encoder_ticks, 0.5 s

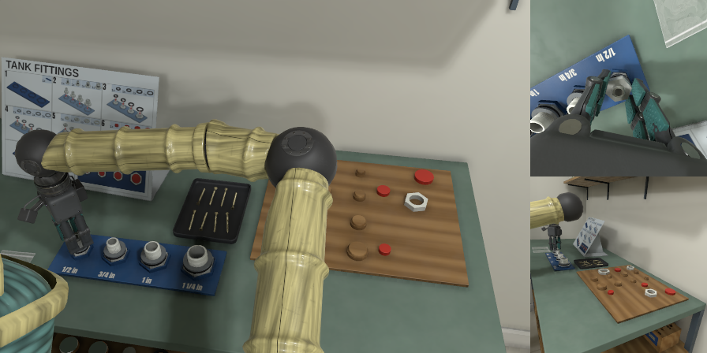R joints 106 5 83 98 -75 -83 -45, 601 250 61, 0 0 -100, 69 72 0, 37. Torso joints 509. Base. Camera -39 -262 869, 73 11 -67, 14 -99 -1
3252,2101,2993,3158,1193,1109,1533,37,509,0,0,2048

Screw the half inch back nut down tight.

3307,2092,2936,3158,1244,1167,2206,32,509,0,0,2048
